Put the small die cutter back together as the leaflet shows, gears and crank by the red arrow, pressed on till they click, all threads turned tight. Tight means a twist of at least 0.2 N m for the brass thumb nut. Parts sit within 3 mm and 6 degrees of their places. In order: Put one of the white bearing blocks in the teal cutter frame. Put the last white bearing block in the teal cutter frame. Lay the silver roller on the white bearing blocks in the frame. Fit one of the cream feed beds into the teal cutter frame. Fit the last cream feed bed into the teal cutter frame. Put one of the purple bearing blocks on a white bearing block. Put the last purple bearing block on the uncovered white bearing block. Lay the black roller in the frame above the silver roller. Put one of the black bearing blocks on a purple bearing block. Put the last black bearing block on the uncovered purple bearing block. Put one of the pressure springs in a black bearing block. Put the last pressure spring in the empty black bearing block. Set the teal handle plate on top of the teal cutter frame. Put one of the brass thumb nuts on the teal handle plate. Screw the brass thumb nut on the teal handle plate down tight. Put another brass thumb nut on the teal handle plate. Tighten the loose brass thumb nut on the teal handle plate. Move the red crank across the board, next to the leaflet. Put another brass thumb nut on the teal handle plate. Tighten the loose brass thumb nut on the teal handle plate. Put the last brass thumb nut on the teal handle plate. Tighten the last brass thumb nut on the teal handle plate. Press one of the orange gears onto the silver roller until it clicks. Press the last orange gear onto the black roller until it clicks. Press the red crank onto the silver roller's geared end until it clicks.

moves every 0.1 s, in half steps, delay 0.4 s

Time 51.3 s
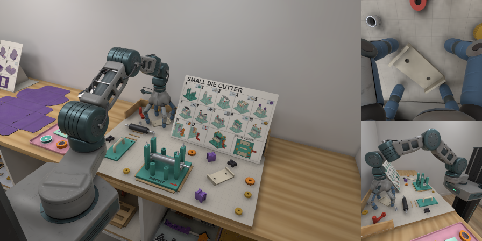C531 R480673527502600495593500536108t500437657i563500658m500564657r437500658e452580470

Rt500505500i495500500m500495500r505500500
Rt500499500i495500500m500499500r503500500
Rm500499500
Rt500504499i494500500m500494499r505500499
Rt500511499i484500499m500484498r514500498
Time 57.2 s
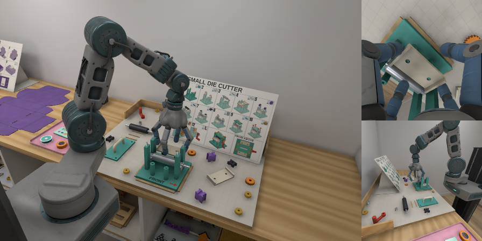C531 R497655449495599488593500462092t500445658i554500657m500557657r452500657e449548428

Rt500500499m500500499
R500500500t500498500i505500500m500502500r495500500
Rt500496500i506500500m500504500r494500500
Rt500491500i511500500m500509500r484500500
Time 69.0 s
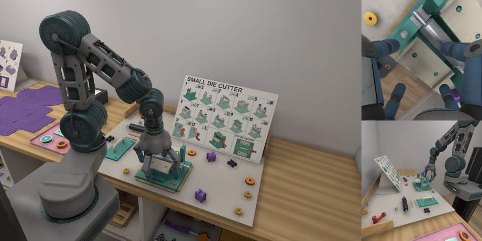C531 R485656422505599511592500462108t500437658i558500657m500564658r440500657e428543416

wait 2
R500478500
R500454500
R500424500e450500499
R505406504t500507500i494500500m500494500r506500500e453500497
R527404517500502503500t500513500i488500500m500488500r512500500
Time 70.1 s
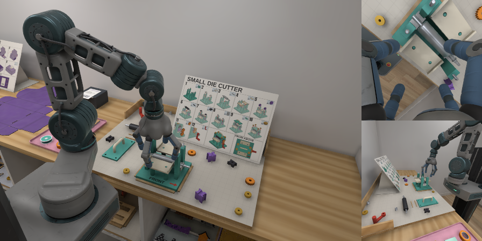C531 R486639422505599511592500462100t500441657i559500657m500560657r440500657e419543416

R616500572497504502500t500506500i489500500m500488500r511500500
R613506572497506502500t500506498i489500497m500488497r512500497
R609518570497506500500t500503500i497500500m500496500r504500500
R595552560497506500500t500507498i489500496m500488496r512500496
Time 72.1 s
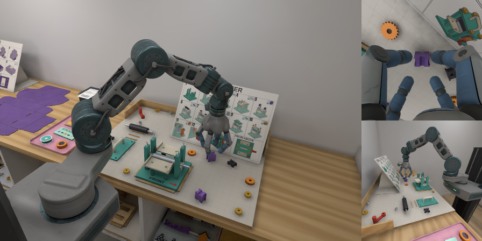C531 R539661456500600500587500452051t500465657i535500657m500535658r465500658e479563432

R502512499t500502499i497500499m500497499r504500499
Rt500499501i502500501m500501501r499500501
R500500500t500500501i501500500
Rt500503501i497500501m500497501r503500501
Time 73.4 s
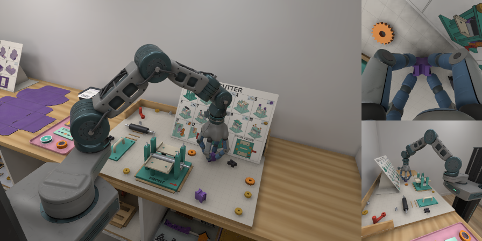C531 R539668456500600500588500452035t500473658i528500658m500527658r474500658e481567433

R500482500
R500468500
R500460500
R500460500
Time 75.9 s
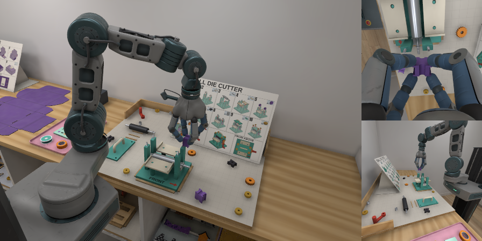C531 R510631429501600502594499533032t500474657i527500657m500525657r475500657e441544417

hold
hold
R501506502
R501510502
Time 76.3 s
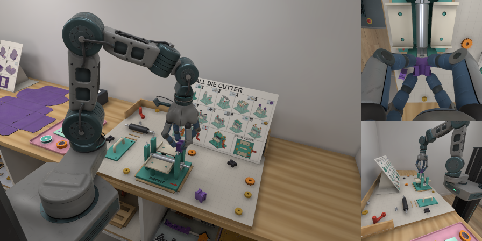C531 R506636429500600501592500539032t500474657i527500657m500525657r475500657e440544417

R500512500
R500512500
Ri490499496m500492497r509499497
Ri490499496r509499497
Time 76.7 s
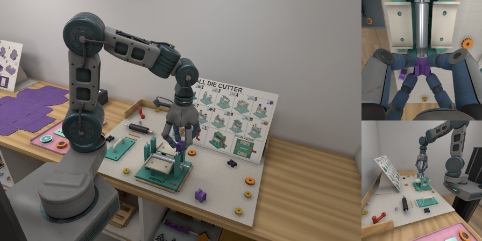C531 R506637429499600501592500539032t500474657i527500657m500525657r475500657e440544417

Ri490499496r509499497
Ri490499496r509499496
Ri490499496r510499496
R500512500i490499496r510499496
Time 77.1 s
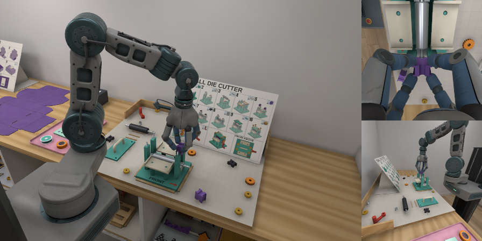C531 R506639429500600501592500539032t500474657i526500657m500525657r475500657e441544418

R500530500i490499496r509499496
R502548499i490499496r509499496
R502554499i490499496r509499496
R500548500i490499496r509499496
R500534500i490499496r509499496
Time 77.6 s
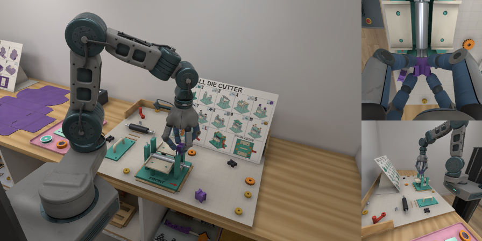C531 R506640429500600501592500539032t500474657i526500657m500525657r475500657e442544418

R500518500t500503499i495499498m500496498r505499498
Rt500499500i501500500m500499500r500500501
R500500500t500498500i502500500m500502500r498500500
Rt500496500i504500500m500504500r496500500
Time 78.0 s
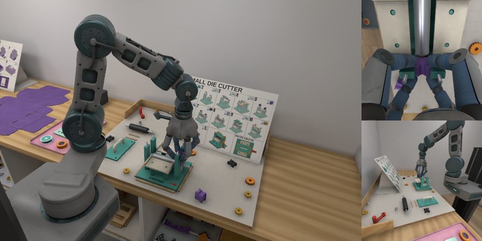C531 R506650429499600500592501539032t500474657i526500657m500525657r475500657e447546419

Rt500494500i506500500m500507500r493500499
Rt500493500i507500500m500507500r493500500
Rt500494500i506500500m500504500
Ri505500500r498500500
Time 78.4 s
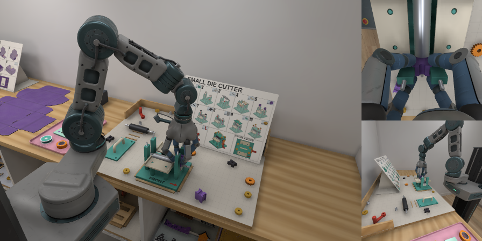C531 R506652429500600501592500539035t500473657i528500657m500526657r474500658e448546419

Rt500501500i501500500
Ri498500500
hold
hold
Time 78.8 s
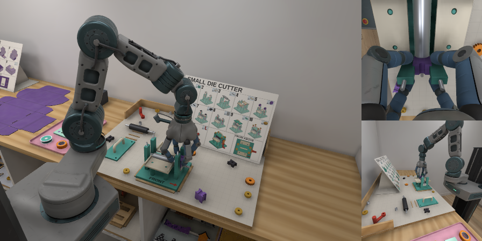C531 R506652429500600501592500539049t500465657i534500657m500533657r467500657e448546419

hold
R500480500
R500456500t500498500i502500500m500502500r498500500
R502426499
R506408491500502500500
R526414464500510500500
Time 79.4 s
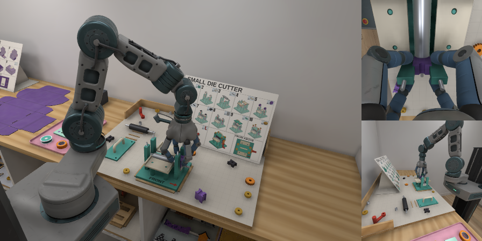C531 R506652429500600501592500539048t500466657i534500657m500533657r467500657e448546419

R546434433498518501500
R565466409500524503500
R570498401501526502500
R557546418500526500500
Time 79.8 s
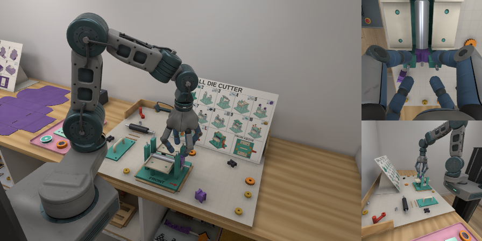C531 R506638429500600501592500538051t500465657i536500657m500535657r465500657e441544417

R538588443499526498500e567520487
R521612468497526500500
R513614481499524498500
R509592489499518498500
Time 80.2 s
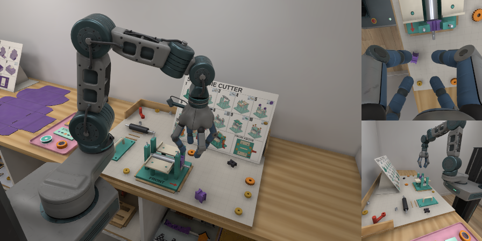C531 R518630412499600501597500524052t500464657i536500657m500535657r465500657e449544414

R504564492499512498500
R500532497
R499512498
hold
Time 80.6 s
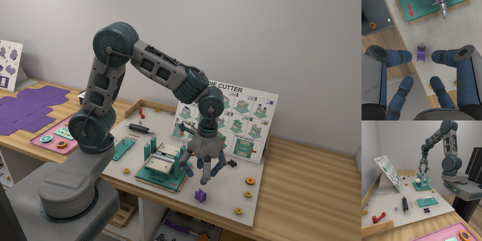C531 R524651404499600501600501506052t500464657i536500657m500535657r465500657e463549411

hold
hold
R500516500
R500532500t500504500i496500500m500497500r503500500
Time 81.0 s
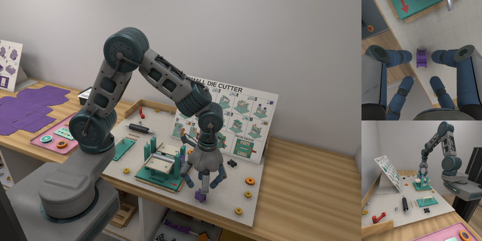C531 R525659402500600500600500500052t500464657i536500657m500535657r465500657e468551410

R500536500t500503499i496500499m500496499r505500499
R500530500t500503500i497500500m500497500r503500500
R500524500t500502500i497500499m500496499r504500499
R500520500t500498501i501500501m500501501r499500501
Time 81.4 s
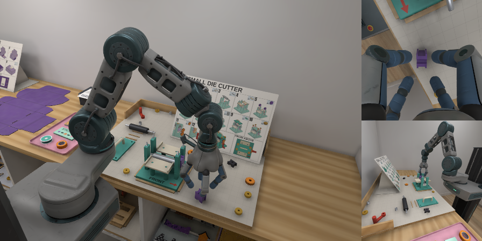C531 R524660402500600500600500501052t500464657i536500657m500535657r465500657e468551410

R500512500t500502499i496500499m500496499r504500499
Rt500500501i500500501m500501501r499500501
R500500500
Rt500504501i497500501m500497501r503500501
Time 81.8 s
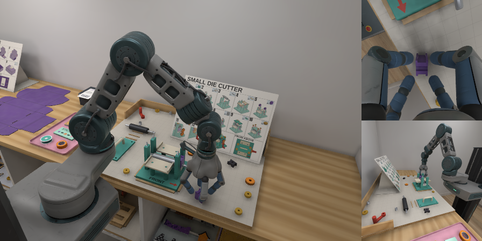C531 R525667402500600500600500501044t500468657i532500657m500531657r469500657e472553410

Rt500506500i496500500m500495500r505500500
Rt500506500i495500500r506500500
Rt500505500i495500500m500495500r505500500
Rt500502499i497500499m500497499r503500499
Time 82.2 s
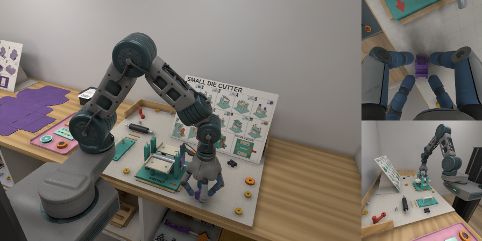C531 R525669402500600500600500501044t500468658i532500657m500531658r469500658e473554410

Rt500505497i493500496m500492496r508500496
R500498500t500507496i490500495m500489495r511500495
R500492500
R500482500t500503499i494500498m500493498r506500498
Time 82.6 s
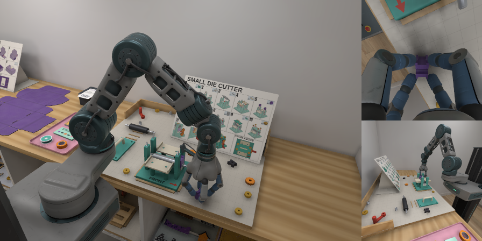C531 R525669402500600500600500501034t500474658i527500658m500527658r474500658e473554410

R500470500r506500497
R500460500m500493497
R500460500
R500470500
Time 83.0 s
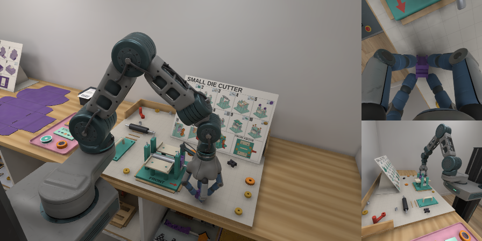C531 R524667402500600500600500501031t500475657i526500657m500526657r475500657e472553410

R500484500
hold
hold
R500500500
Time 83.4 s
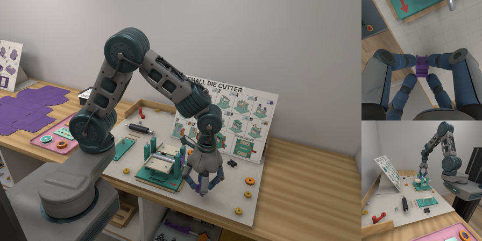C531 R524660402500600500600500501032t500475657i527500657m500526657r474500657e468551410

hold
R498488501500504500500
R493468505500512500500
R487438509500524500500
R482410516500534500500
R477392519500542500500t500504498i493500497r508500497
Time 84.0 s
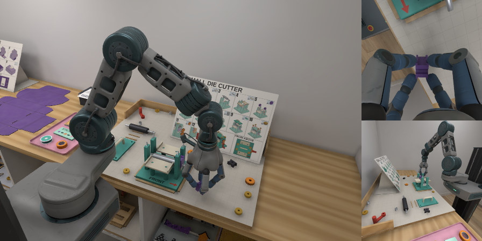C531 R524659402500600500600500501032t500475657i527500657m500526657r474500657e467550410

R472386523500546500500t500505498i491500497m500491497r509500497
R457398536500548500500t500506498i490500496m500490496r510500496
R437424553500552500500
R418454568501552502500
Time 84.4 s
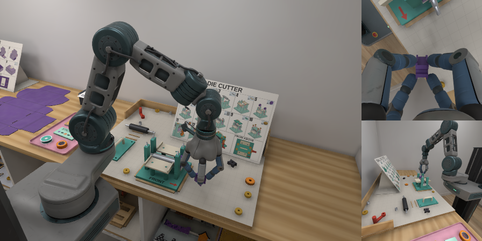C531 R522647404500600500599500485032t500475657i527500657m500526657r474500657e459547412

R407482576501550502500t500505498
R405496577501546502500
R403500577501544502500
R404508576500546500500
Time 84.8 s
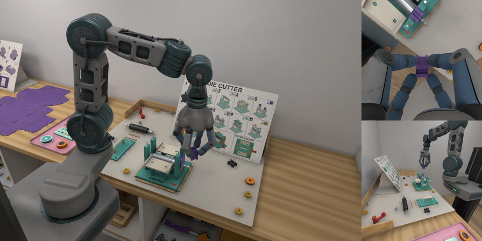C531 R513626412502600500588499452031t500475657i526500657m500526657r475500657e442544415

R409522575500546500500
R427536562501538502500
R450548540501526502500
R475548520501516502500
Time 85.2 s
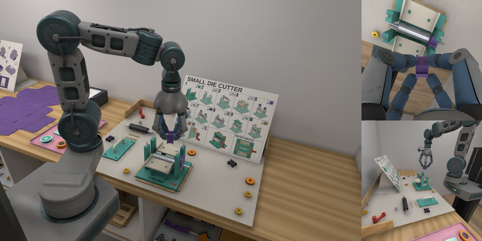C531 R494624428501600500566499425031t500475657i526500657m500526657r475500657e424543415

R490538507
R498522501
R500510500t500504498i492500497m500492497r508500497
Rt500503499i494500498m500493498r506500498
